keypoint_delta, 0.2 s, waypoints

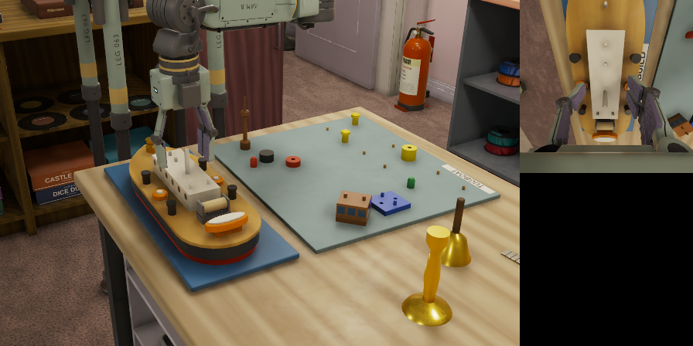R -128 472 991, 0 100 0, 88 0 48, 67. Base. Camera 587, 0 46 89, 100 0 0

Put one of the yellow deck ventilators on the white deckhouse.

R516458514502500496498500504 B500500500
